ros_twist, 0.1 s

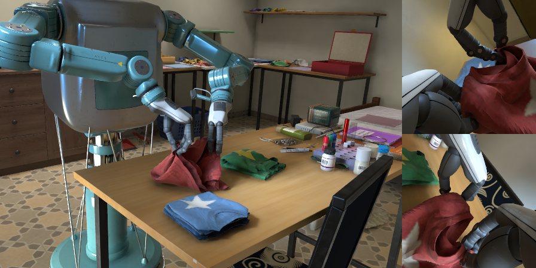R 513 -54 120, 1 1 -100, 82 57 2, 0, tips 11 44 122, 22 52 125, 3 56 126. L 539 58 102, 8 -8 -99, -74 67 -12, 0, tips 13 -45 122, 24 -52 124, 3 -56 125. Base. Camera 1267 -648 440, -71 64 -28, 66 75 4

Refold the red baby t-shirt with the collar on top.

right_twist: {linear: {x: 0.055, y: 0.007, z: -0.057}, angular: {x: -0.01, y: -0.04, z: 0.21}}
right_gripper: {position: 0.000}
right_thumb: {thumb_x: 0.000, thumb_y: 0.000, thumb_z: 0.000}
right_index: {index_x: 0.000, index_y: 0.000, index_z: 0.000}
right_middle: {middle_x: 0.000, middle_y: 0.000, middle_z: 0.000}
left_twist: {linear: {x: -0.054, y: -0.005, z: 0.056}, angular: {x: 0.01, y: 0.03, z: 0.39}}
left_gripper: {position: 0.000}
left_thumb: {thumb_x: 0.000, thumb_y: 0.000, thumb_z: 0.000}
left_index: {index_x: 0.000, index_y: 0.000, index_z: 0.000}
left_middle: {middle_x: 0.000, middle_y: 0.000, middle_z: 0.000}
cmd_vel: {linear: {x: 0.000, y: 0.000}, angular: {z: 0.00}}
